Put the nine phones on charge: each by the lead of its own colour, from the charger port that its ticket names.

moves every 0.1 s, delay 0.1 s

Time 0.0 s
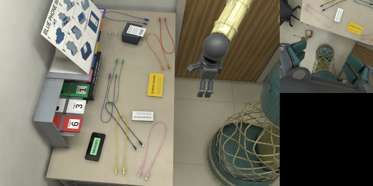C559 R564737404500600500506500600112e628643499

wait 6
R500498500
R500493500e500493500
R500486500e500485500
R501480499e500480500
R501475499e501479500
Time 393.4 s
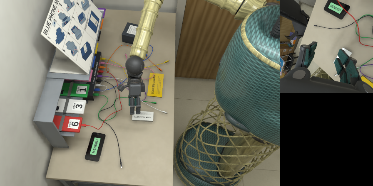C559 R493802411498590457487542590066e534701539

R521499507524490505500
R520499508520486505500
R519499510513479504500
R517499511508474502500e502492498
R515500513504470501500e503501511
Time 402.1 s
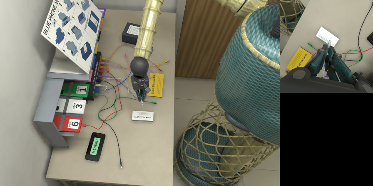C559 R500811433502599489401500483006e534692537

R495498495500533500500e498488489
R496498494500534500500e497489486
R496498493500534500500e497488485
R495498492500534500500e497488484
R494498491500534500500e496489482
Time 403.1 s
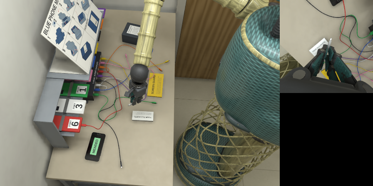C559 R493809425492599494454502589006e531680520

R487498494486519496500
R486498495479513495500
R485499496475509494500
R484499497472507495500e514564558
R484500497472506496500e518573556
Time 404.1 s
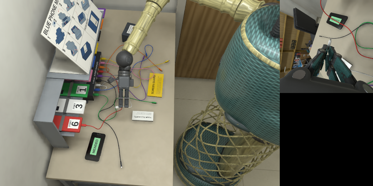C559 R477808419496563422496578563006e543731557

R485502495471506500500e527579508
R485502495472506501500e528581500
R484503495472507501500e528580491
R481502495476506502500e523571483
R477502497480505502500e517560477
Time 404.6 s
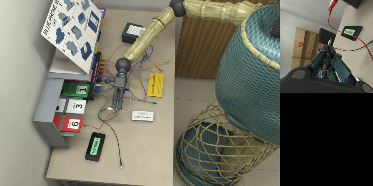C559 R468809416486517402502598517006e556770559

R473503499487503501500e507542475
R470504500492502501500e498524476
R473503500e493509481
R480502500
R488500501
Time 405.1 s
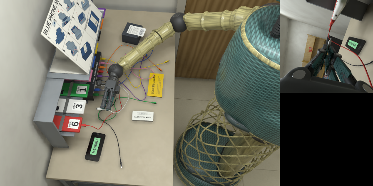C559 R454811416483500402501600500006e558789547

R494500501
hold
R500500499500501500500
hold
hold
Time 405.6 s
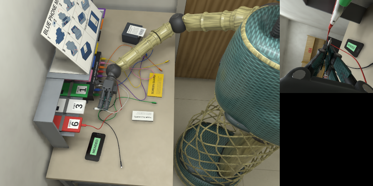C559 R452811416481500402501600500006e556788545

hold
R497499500
R493498500500500501500
R487497501
R483497501
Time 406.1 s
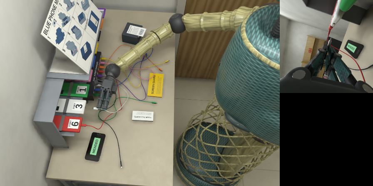C559 R450810417482500402500600500006e555788544

R483498502
R485498502
R490498501
R494499500
hold
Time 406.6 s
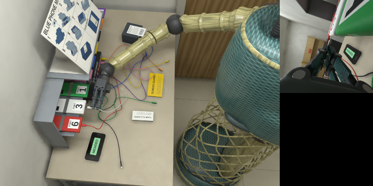C559 R442809417482500402500600500006e551786540

hold
hold
R499500500
R496500500
R494500500
R493499500
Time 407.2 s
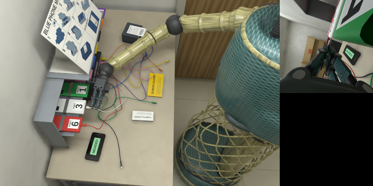C559 R440809418482500402500600500006e550786539

R493499500
hold
R495499500
R495499500
R495499500
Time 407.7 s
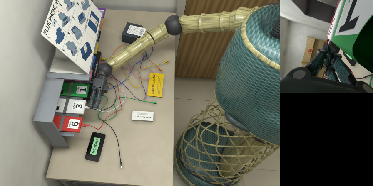C559 R439809418482500402500600500006e549785537

R494499500
R493499500
R493499500500501500500
hold
hold
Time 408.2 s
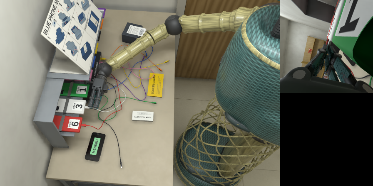C559 R439809418483500401500600500006e548784537

R492500500
hold
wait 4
R500501500500501500500
R501500501
R501500501500502501500
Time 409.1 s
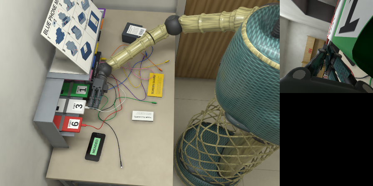C559 R439809418483500401500600500006e548784537

R501500501500501500500
hold
hold
hold
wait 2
R500500500
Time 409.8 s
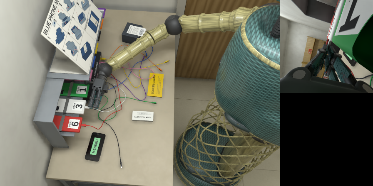C559 R439809417482500402500600500006e549785538

hold
hold
hold
R500500500500500500518
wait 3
R501499501
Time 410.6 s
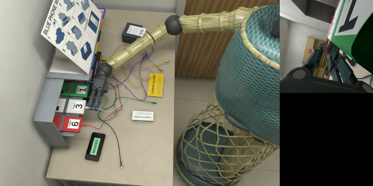C559 R439809418482500402500600500024e549785537

R502500502
R503500505
R504500508
R507499512
R514499516
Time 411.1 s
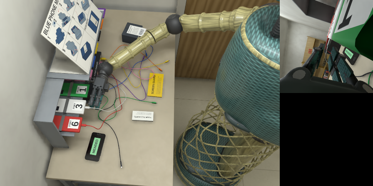C559 R440809420482500402500600500024e550785540

R524498517
R535498513
R542498507
R542498502e527507526
R537499500
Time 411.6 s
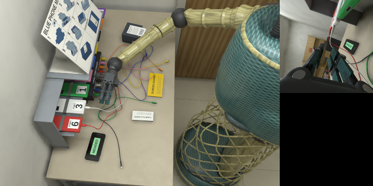C559 R455809427481500402500600500024e560785554

R528500498
R517500498
R507500499
hold
hold
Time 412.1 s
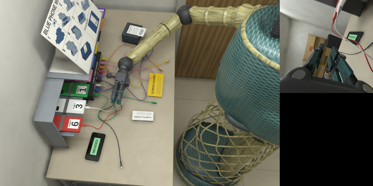C559 R468808427482500402500600500024e568787561

hold
R501500499501500501500
R503499496502499503500
R506497493503496507500
R511496489505494511500
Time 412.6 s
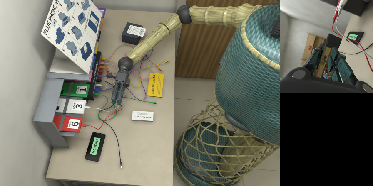C559 R469808426483501401497600502024e568786561

R515496486507492514500
R519497483509490518500
R523497482510488521500
R526498483511485524500
R529500484512482527500
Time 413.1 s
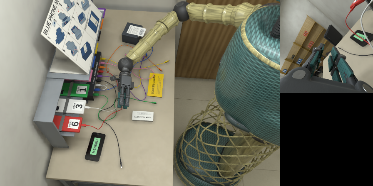C559 R479806417499513401463592513024e562780560

R531503485513480529500e479466498
R533506488513478531500e479463497
R533509494513476532500e480462497
R532512499513473532500
R530513504513471532500
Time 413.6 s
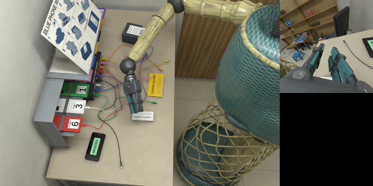C559 R497809412522542412415553504024e552763559

R527514510514470531500
R524515515514469530500e483453494
R521515519513468528500e484454492
R516514524513468526500
R512513527513468524500
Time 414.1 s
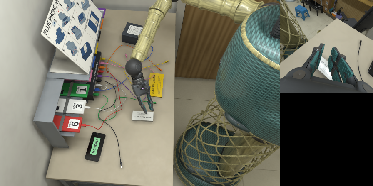C559 R510818419531576442410504457024e544741556

R508510529513468521500
R505508529513470519500
R502506529512473516500
R501504527511475513500
R499501525511477511500
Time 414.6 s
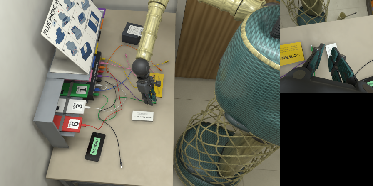C559 R513823435522595477448491415024e539720552

R497500522510481510500e497477493
R498499518508484507500
R498499514506488505500
R498499510504492504500
R499499505503495502500
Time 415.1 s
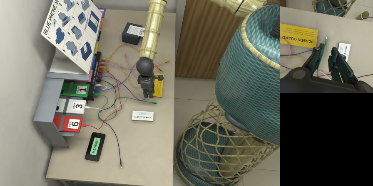C559 R512823446511599496478499403024e538708549

hold
hold
hold
R501504500500500500540
R501508500500500500540
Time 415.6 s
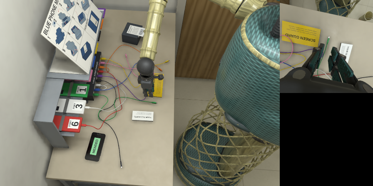C559 R512823446510599498481500402024e538706548

R500514499500500500540
R499519499e497515498
R500523500e497518498
R501524500e497516498
R500519500e498512499
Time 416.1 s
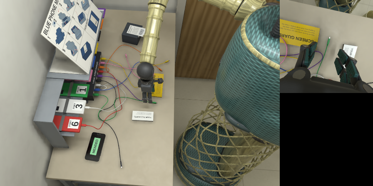C559 R512832446510599498481500402066e536712547

R500514499
R500508499
hold
hold
hold
hold
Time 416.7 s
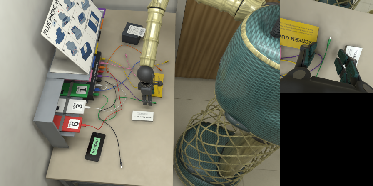C559 R512838446510599498481500402066e535717546

hold
R500500500
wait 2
R500501500500501500460
R500503500499500500460
R501505499499500500460
R501505499500500500478
R501505499
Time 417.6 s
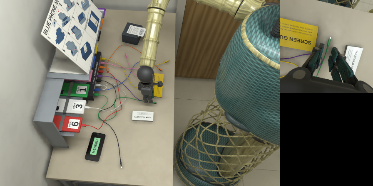C559 R512839446510599497480499402019e535718546

R501505500
R501505500
R501505499
R501504499
R500504499
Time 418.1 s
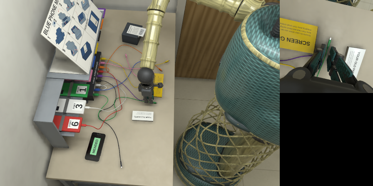C559 R513842446510599498481500402016e535719545

R500504499e500506500
R500505500
R500505500
R500505500
R500504500
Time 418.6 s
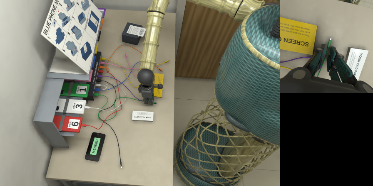C559 R513845446510599498481500402016e534721545

R500503500
R500502500
R500502500
R500502499
R500500500
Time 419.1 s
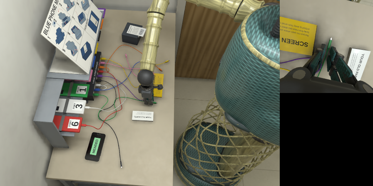C559 R512846446510599498481500402016e534722544

hold
hold
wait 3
R500500499500500500484
hold
hold
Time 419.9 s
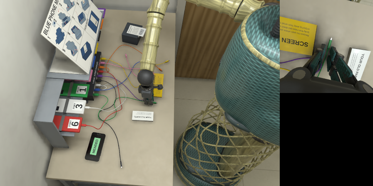C559 R512846446510599498481500402015e534722544

hold
hold
hold
R500496499
R499491499
R496482500
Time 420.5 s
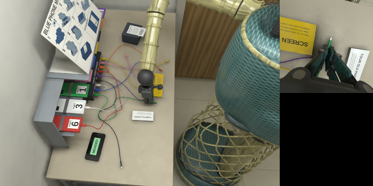C559 R512845446510599498481500402006e534722544

R492475501500499499500e502483503
R486467501e503480504
R480462502500501500500e504479504
R475461502501503500500e504480504
R475464503500506500500e503482501
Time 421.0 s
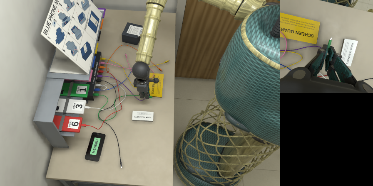C559 R505828447510599498480500402006e535712546

R478472503500513500500e504485504
R483481504500520500500e504489504
R489489505500526500500e504491504
R493494505500530500500e504495505
R495497504500532500500e504494505
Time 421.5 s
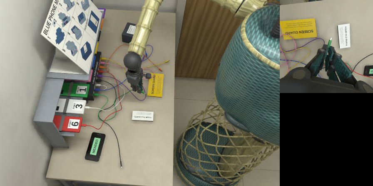C559 R495817449509599494448500415006e538704547

R496498503500532500500e504494505
R498498503500532500500e504493504
R498497502500532500500e503492502
R498497501500533500500e502491500
R498497500500533500500e502491500
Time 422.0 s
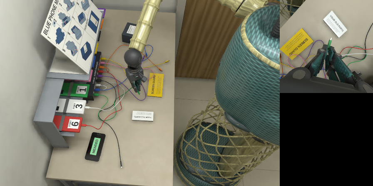C559 R494815450505599490408500461006e540701550

R498497500501532500500e501492499
R499497499501532500500
R499498497500533500500e499490495
R499498496500533500500
R498497496500533500500e498491493
